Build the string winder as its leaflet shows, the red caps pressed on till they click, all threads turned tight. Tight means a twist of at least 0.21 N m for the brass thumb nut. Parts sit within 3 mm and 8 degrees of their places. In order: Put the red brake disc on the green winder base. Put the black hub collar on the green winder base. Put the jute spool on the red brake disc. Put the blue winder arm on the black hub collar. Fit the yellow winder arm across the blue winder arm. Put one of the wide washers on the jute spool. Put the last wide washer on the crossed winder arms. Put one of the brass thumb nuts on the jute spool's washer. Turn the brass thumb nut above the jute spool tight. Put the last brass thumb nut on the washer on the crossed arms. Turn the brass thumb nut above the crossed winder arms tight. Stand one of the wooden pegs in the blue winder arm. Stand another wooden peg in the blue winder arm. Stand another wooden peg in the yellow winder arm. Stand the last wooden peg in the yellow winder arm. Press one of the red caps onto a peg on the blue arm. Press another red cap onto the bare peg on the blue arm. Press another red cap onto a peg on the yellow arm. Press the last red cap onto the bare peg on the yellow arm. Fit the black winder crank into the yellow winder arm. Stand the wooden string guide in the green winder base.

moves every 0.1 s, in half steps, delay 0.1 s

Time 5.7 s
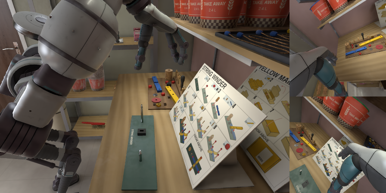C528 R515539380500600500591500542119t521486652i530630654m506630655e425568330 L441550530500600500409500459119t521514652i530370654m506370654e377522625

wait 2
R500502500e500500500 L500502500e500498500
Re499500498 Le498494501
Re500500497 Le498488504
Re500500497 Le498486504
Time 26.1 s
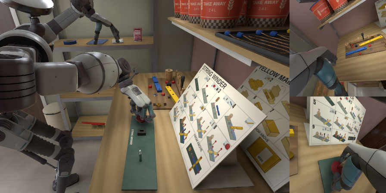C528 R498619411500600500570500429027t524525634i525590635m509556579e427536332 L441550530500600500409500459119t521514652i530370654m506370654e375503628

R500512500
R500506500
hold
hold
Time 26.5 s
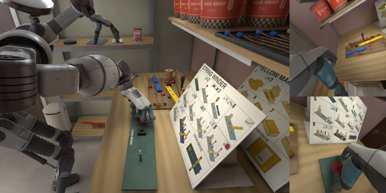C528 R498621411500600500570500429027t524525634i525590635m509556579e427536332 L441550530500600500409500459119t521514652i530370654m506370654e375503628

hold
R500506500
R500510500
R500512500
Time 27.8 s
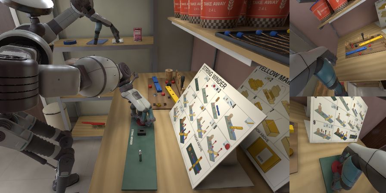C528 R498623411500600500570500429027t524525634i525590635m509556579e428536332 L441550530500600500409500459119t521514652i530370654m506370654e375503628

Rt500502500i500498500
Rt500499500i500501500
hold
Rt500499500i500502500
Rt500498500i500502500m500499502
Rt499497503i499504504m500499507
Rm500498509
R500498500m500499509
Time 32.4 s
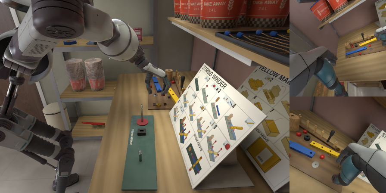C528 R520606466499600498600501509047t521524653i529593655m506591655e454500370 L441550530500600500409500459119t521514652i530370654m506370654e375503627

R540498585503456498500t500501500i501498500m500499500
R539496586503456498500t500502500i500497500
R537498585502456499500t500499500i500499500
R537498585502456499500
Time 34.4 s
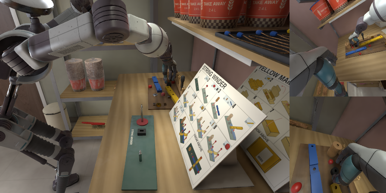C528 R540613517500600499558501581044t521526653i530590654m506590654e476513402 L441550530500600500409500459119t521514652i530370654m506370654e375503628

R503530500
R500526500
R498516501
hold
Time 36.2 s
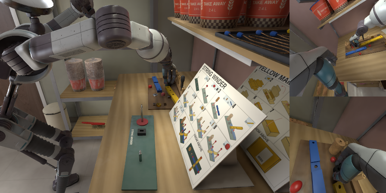C528 R540618517500600499558500581024t522533654i529578655m506578655e477517402 L441550530500600500409500459119t521514652i530370654m506370654e375503628

Rt501510498i500496499m500498499
Rt501514497i500495498m500496499
Rt501510498i500495499
Rt500510498i500494498m500495499
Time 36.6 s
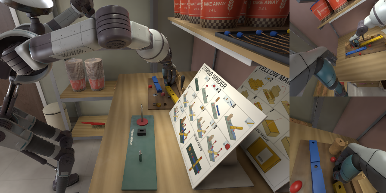C528 R540618517500600499558500581022t522535653i530578655m506578654e477517402 L441550530500600500409500459119t521514652i530370654m506370654e375503628

hold
hold
R500492500
R500482497
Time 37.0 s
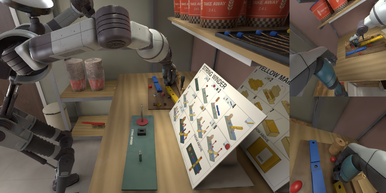C528 R540618517500600499558501581022t522535653i530577654m506578655e477517402 L441550530500600500409500459119t521514652i530370654m506370654e375503628

R497472487
R491468469
R485466444
R481466419
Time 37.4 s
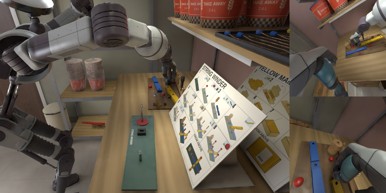C528 R539612511500600499558500581022t522535653i530577654m506578655e474515394 L441550530500600500409500459119t521514652i530370654m506370654e375503628

R475468398
R470474385t501512497i500494498m500495498
R466482377t501513497i500493498m500494498
R468486376t501514496i500492498
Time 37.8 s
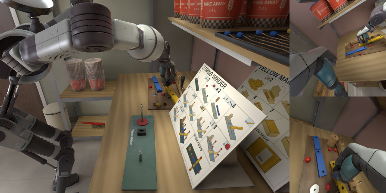C528 R533606487501600500558500581022t522535653i530577654m505578655e462516371 L441550530500600500409500459119t521514652i530370654m506370654e375503628

R468492376m501494497
R468492376
R468494376e417568395
R468494376
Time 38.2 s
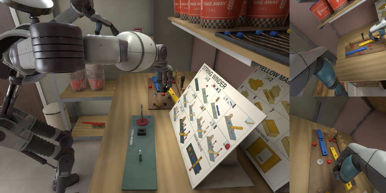C528 R526604461501600500558500581021t522535653i530577654m506578654e446527348 L441550530500600500409500459119t521514652i530370654m506370654e375503628

R467496374
R468494376
R468494376
R468492376
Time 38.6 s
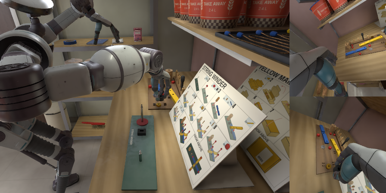C528 R519602434501600500558500581021t522535653i530577654m506578654e426547331 L441550530500600500409500459119t521514652i530370654m506370654e375503628

R468492376e409604457
R467494374
R467492374
R467492374
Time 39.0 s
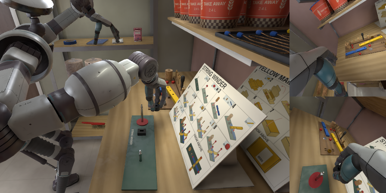C528 R512601408501600500558499581021t522535653i530577654m506578654e408570323 L441550530500600500409500459119t521514652i530370654m506370654e375503628

R467490374
R464492374e439558496
R465494376e443548498
R465498378e450540501
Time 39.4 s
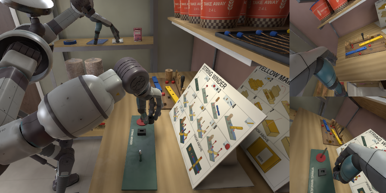C528 R505599382501600501558499582021t522535653i530577654m506578654e394584323 L441550530500600500409500459119t521514652i530370654m506370654e375503628

R468504389e456532501
R471510404e463524501
R476514423e473516501
R482516441
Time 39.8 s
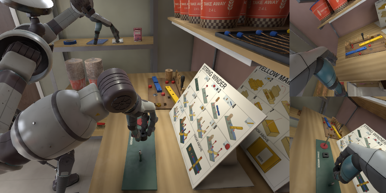C528 R499600362500600500558499582021t522535653i530577654m506578654e385591323 L441550530500600500409500459119t521514652i530370654m506370654e375503628

R490512460
R493510475
hold
hold
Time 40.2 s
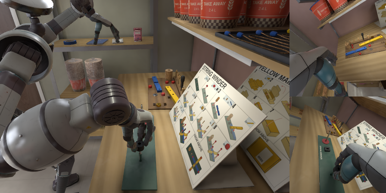C528 R497603356500600500558500582021t522535653i530577654m506578654e383593323 L441550530500600500409500459119t521514652i530370654m506370654e375503628

R500498500
hold
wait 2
R500502500
R501504502
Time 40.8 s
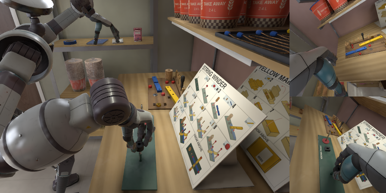C528 R497602356500600500558500582021t522535653i530577654m506578654e383592323 L441550530500600500409500459119t521514652i530370654m506370654e375503628

R501506502t502514497m500493498
R501508502
R500510500
R500512500
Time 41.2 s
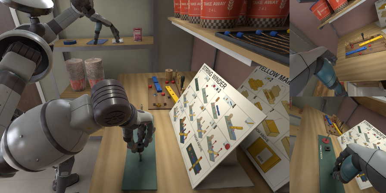C528 R497604356500600500558500581021t522535653i530577654m506577655e383593323 L441550530500600500409500459119t521514652i530370654m506370654e375503628

R500512500
R500510500
R500510500
R500512500
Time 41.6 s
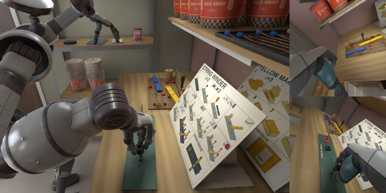C528 R497606356500600500558501582021t522535653i530577654m506577655e382594324 L441550530500600500409500459119t521514652i530370654m506370654e375503628

R500512500
R500510500
R500510500
R500512500
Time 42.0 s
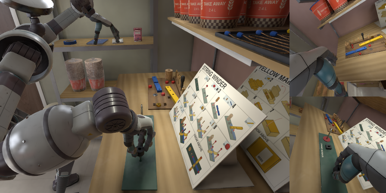C528 R497608356500600500558500581021t522535653i530577654m506577655e381594324 L441550530500600500409500459119t521514652i530370654m506370654e375503628

R500498500
hold
hold
hold
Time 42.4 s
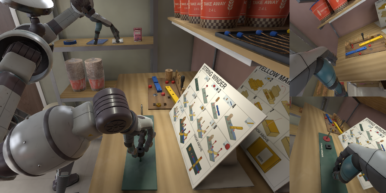C528 R497608356500600500558500582021t522535653i530577654m506577655e381594324 L441550530500600500409500459119t521514652i530370654m506370654e375503628

hold
hold
R500496500
R500494500
R500494500
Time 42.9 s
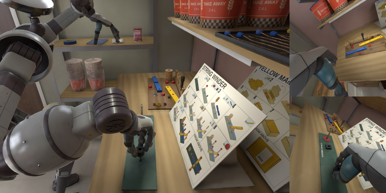C528 R497608356500600500558501582021t522535653i530577654m506577655e382594324 L441550530500600500409500459119t521514652i530370654m506370654e375503628

hold
hold
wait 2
R501504502
R501508502
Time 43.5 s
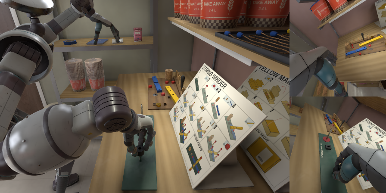C528 R497607356500600500558501581021t522535653i530577654m506577655e382594324 L441550530500600500409500459119t521514652i530370654m506370654e375503628

R500510500
R500512500
R500512500t500514497m501493497
R500512500
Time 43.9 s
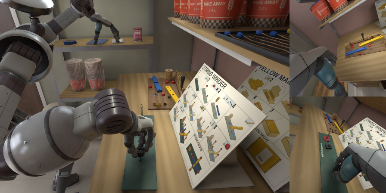C528 R498610356500600499558501581021t522535653i530577654m506577655e381595324 L441550530500600500409500459119t521514652i530370654m506370654e375503628

R500512500
R500512500
R500510500
R500512500
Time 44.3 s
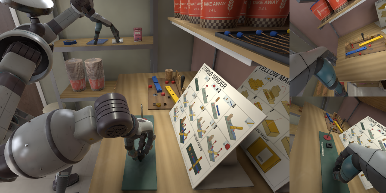C528 R497612356500600500558501581021t522535654i530577654m506577654e381596324 L441550530500600500409500459119t521514652i530370654m506370654e375503628

R500512500
R500512500
R500512500
R500512500
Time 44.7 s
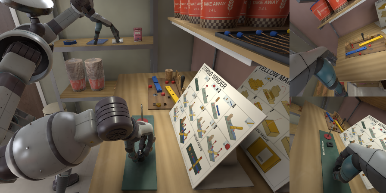C528 R497615356500600499558501582021t522535654i530577654m506577654e380596325 L441550530500600500409500459119t521514652i530370654m506370654e375503628

R500512500
R500510500
R500508500
R500506500
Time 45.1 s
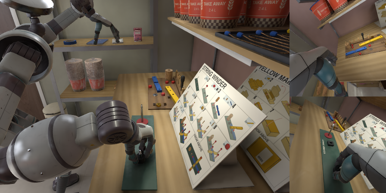C528 R498617356500600499558501581021t522535654i530577654m506577654e379597325 L441550530500600500409500459119t521514652i530370654m506370654e375503628

hold
R500500500
hold
hold
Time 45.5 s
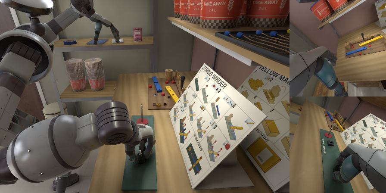C528 R498617356500600499558501581021t522535654i530577654m506577654e379597325 L441550530500600500409500459119t521514652i530370654m506370654e375503628

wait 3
Ri499494498
R500500500t500507498i500497499m500497498
R500498500t500499500i501500500m500500501
Ri500501500m500501500
R500496500i500501500
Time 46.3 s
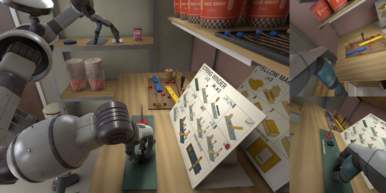C528 R498617356500600499558501581024t522533654i531577654m506578655e380597325 L441550530500600500409500459119t521514652i530370654m506370654e375503628

Rt500499500m500501499
R500496500i500502500m500502500
R500492500502500499500t500495500i500506500m500506500
R500482500t500493500i500510500m500510500
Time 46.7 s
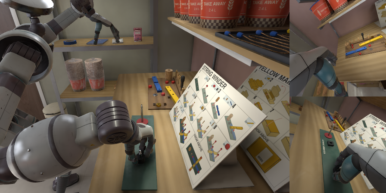C528 R498616356500600500558500581027t522532654i530579655m506580654e380597325 L441550530500600500409500459119t521514652i530370654m506370654e375503628

R499464498502500499500t500491500i500512500m500511500
R498448501502500499500t500491499i500512500m500511500
R501450512503500498500t500490499i499511500m500511500
R505460526t500489500i499511500m500511500
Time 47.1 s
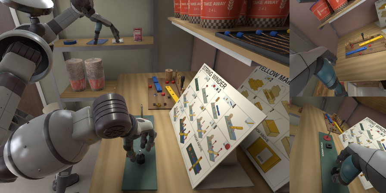C528 R497608356501600501558498581050t522522653i530593655m506593655e382596325 L441550530500600500409500459119t521514652i530370654m506370654e375503628

R512468551502502499500t500493500
R518468577502504499500i500504500
R523470599502504499500
R528470615503504498500e541464494
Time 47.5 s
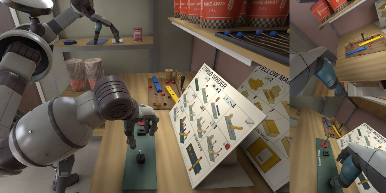C528 R500601369502600502560497580067t522514653i530602655m506602655e387592324 L441550530500600500409500459119t521514652i530370654m506370654e375503627

R528474622e546458495
R528480625503500498500e553452497
R529484626e556446497
R529488626506500498500e561438501
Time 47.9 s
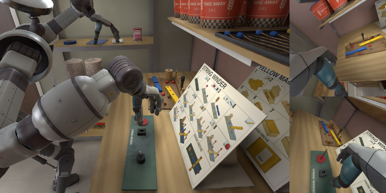C528 R506596395503600503560496580067t522514653i530602655m506602655e399581323 L441550530500600500409500459119t521514652i530370654m506370654e375503627

R527490628506498498500e562430503
R525492627505498496500e566420507
R522494627
R522496627505498496500
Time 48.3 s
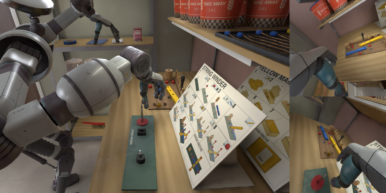C528 R512594422504600505560494580067t522514653i530602655m506602655e414563325 L441550530500600500409500459119t521514652i530370654m506370654e375503627

R523496629
R520498628505496496500
R520498628
R520500628503496498500e586396570
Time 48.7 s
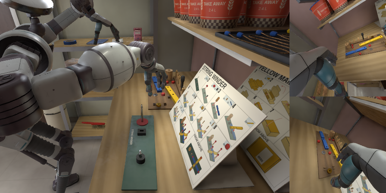C528 R516594449505600506558492581067t522514653i530602655m506602655e432538335 L441550530500600500409500459119t521514652i530370654m506370654e375503627

R522500627503494498500e586404583
R522502627506492498500e582416591
R525498625505490496500e579432596
R525500625503488498500
